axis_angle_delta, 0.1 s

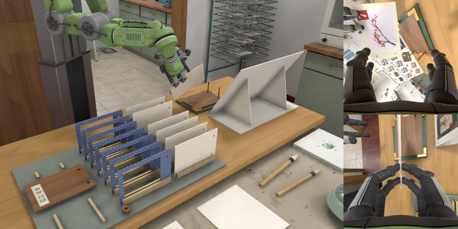R 550 -81 158, -1 54 -84, 81 -50 -32, 0, tips 18 -6 146, 18 7 146, -18 7 147, -18 -6 147. L 512 100 158, 75 -39 -53, -11 72 -69, 126, tips 18 74 147, 18 -74 147, -18 -74 147, -18 74 147. Base. Camera 978 -1184 651, -33 81 -49, 92 39 2

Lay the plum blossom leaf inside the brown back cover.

right position: -3.9 5.0 -0.9; rotation: 0.91 0.40 -0.13 8.1; thumb: 0.0 1.5 -0.8; index: 0.0 -2.3 -1.3; middle: 0.0 -2.5 -1.4; ring: 0.0 2.5 -1.4
left position: 0.0 0.0 0.0; index: 0.0 0.0 0.0; middle: 0.0 0.0 0.0
base: 0.0 0.0 0.0
